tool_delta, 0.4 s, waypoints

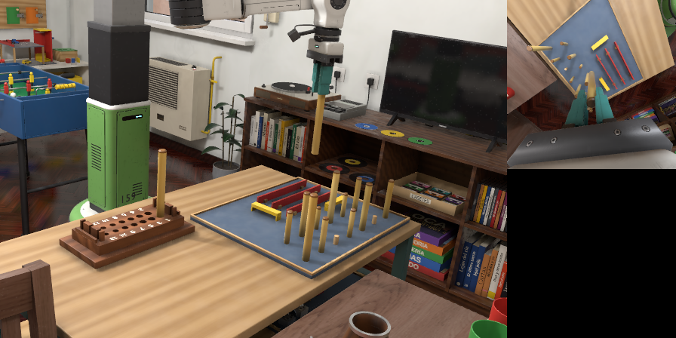R 197 277 1434, 1 100 -1, -43 1 90, 18. Base. Camera 658, 3 33 94, 100 -8 0

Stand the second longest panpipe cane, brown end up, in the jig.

R644548511499500500482 B500500500
